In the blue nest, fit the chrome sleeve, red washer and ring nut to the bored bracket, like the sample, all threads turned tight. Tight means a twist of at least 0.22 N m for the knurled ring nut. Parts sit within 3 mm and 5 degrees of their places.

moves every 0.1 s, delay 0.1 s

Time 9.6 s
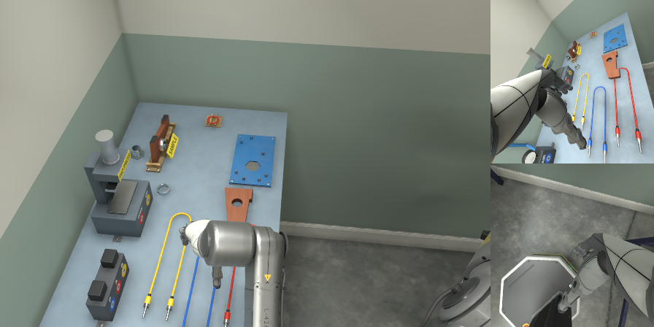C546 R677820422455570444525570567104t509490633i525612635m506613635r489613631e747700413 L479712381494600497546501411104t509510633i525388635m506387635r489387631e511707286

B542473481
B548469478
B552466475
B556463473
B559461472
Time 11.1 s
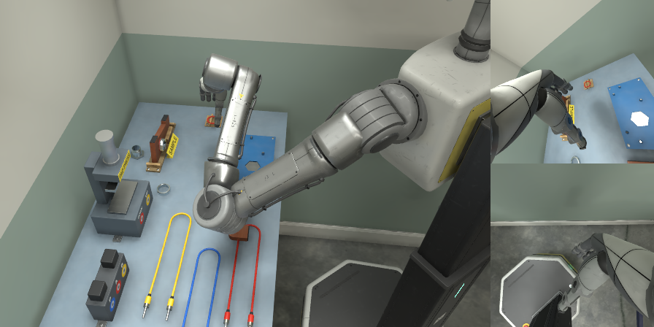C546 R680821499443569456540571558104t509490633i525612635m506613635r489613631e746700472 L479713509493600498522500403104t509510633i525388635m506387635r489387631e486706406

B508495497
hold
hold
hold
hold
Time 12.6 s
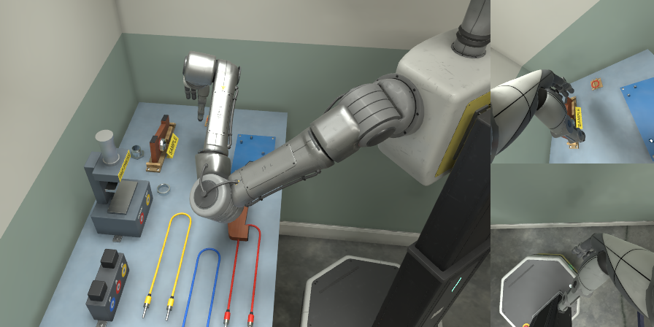C546 R681821502443569457541570558104t509490633i525612635m506613635r489613631e746700476 L463716515494600498522500402084t510499634i525399636m506399635r489398631e484704414

L446509504t502490500i500510500m500511500r500511500
L446509505t502489500i500511500m500511500r500511500
L447510505t502490500i500510500m500505500r500505500
L449511505t501496500i500504500m500505500r500505500
L451512504t500497500i500503500r500503500
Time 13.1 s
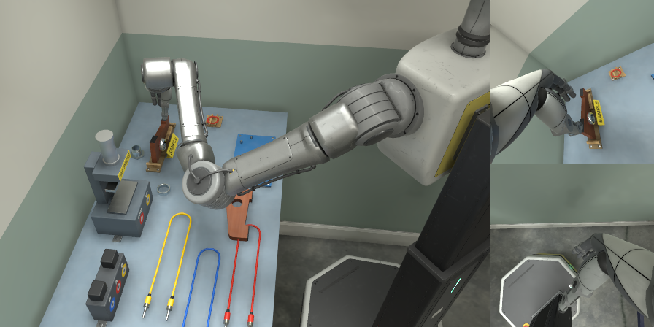C546 R681821502443569457541570558104t509490633i525612635m506613635r489613631e746700476 L436721518494600498521499402054t513484634i525415636m506413635r489413631e480698419

L454514504t500494500i500504500m500503500
L457516504t500500501i500501500m500501500
L462520504t500497500i500503500m500502500
L471525503t500502500i500499500m501500500
L479530502m500499500
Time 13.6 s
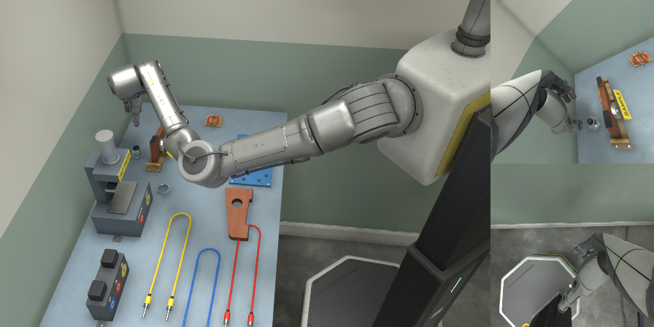C546 R681821502443569457541570558104t509490633i525612635m506613635r489613631e746700476 L413731520494600498521500402047t513481634i525418636m506417635r489415631e477693431

L490533501m500499500
L497533500
L501529500
L501522499
L502512499
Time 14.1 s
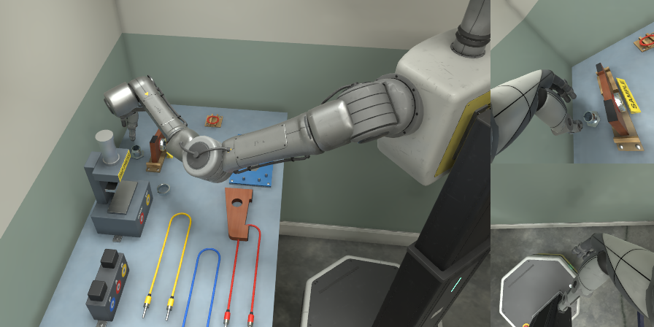C546 R681821502443569457541570558104t509490633i525612635m506613635r489613631e746700476 L409746521494600499522500402050t513482634i525417636m507416635r489415631e479695437

hold
L501498500
hold
L500500500
L500511499
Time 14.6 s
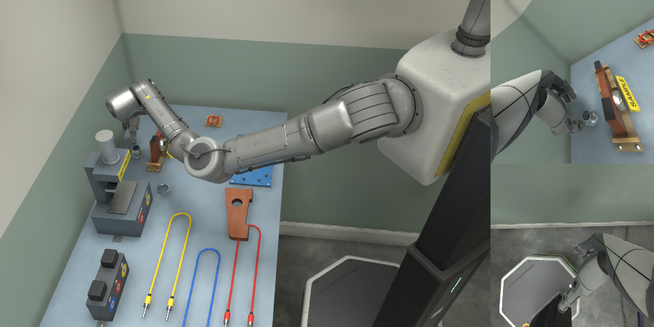C546 R681821502443569457541570558104t509490633i525612635m506613635r489613631e746700476 L409749521493600499522500402050t513482634i525417636m507416635r489415631e480697438

L500522500
L499531499
L499532500500501501500
L499527499
L500518500
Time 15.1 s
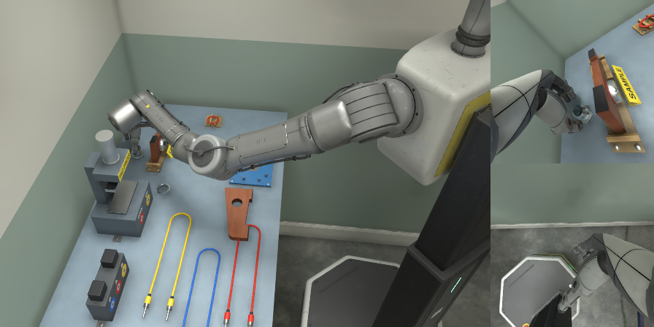C546 R681821502443569457541570558104t509490633i525612635m506613635r489613631e746700476 L408760521493600499521500402050t513482634i525417636m507416635r489415631e482699442

L500509499
hold
hold
hold
L501499499500499500500t501497500i500504500m500504500r500504500
L501500499t501495500i500505500m500505500r500505500
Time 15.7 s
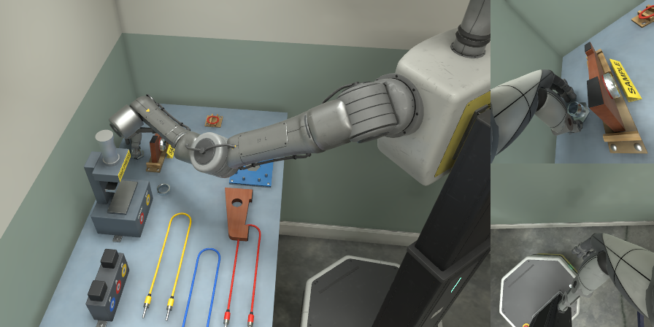C546 R681821502443569457541570558104t509490633i525612635m506613635r489613631e746700476 L408766521493600499521500402050t513482634i525417636m507416635r489415631e483699445

L502500500i500505500m500505500r500505500
L502500500t501496500i500505500m500505500r500505500
Lt501496500i500505500m500505500r500505500
Li500505500m500505500r500505500
Lt501497500i500505500m500505500r500505500
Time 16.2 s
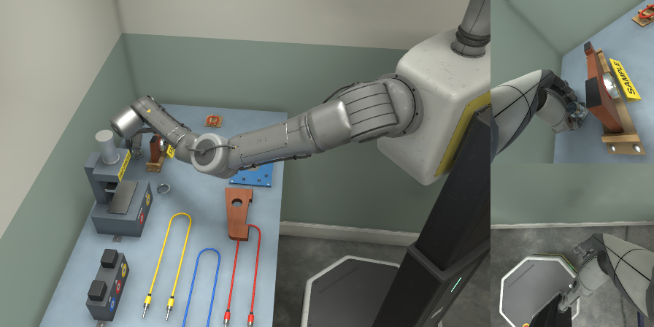C546 R681821502443569457541570558104t509490633i525612635m506613635r489613631e746700476 L408766521493600498522500402035t514476634i525425636m506424635r489424631e483700444

Lt501497500i500505500m500505500r500505500
Lt501496500i500506500m500505500r500505500
Li500506500m500505500r500505500
Lt500498499i500502499m500501499r500506500
Lt501491498i499504498m500502498
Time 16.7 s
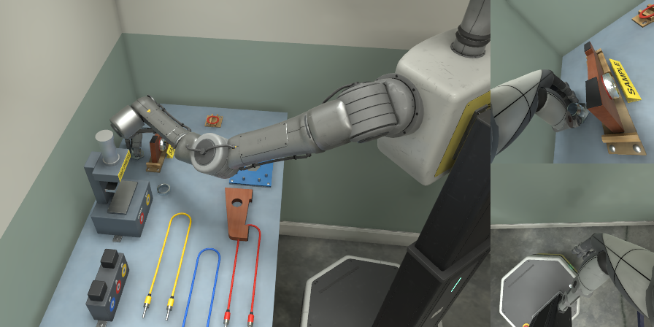C546 R681821502443569457541570558104t509490633i525612635m506613635r489613631e746700476 L408766521493600499522500402027t515473634i525431636m506430636r489431631e483700445

L500498499t501484496i499507497m500503498
L500495499t501482496i499508498m500505499
L501487499t501484496i499509498r500501500
L501478499t501484496i499510497m500507498
L501464499t501485496i499511497
